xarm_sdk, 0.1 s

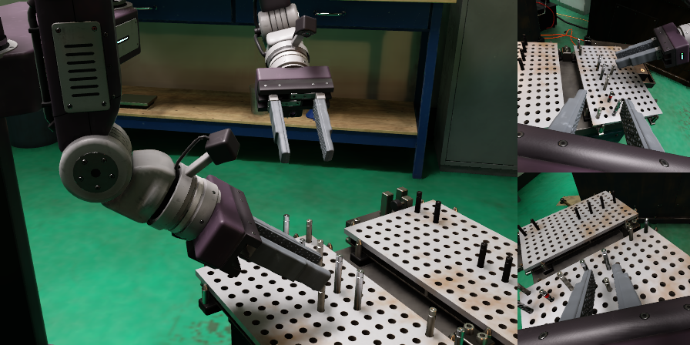R 526 -276 93, 76 31 -57, 38 -93 0, 26. L 493 -71 151, 28 -82 -50, -95 -33 0, 50. Camera 578 -824 455, -18 89 -41, 98 20 0
right.set_servo_cartesian([526.5, -275.9, 93.3, 180.0, -55.4, 22.1])
right.set_gripper_position(201)
left.set_servo_cartesian([492.8, -71.3, 150.6, 179.8, -59.9, -70.8])
left.set_gripper_position(384)

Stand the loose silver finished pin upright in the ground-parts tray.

right.set_servo_cartesian([503.9, -285.2, 124.7, 180.1, -55.5, 22.2])
left.set_servo_cartesian([492.5, -71.2, 150.8, 179.9, -59.9, -70.8])
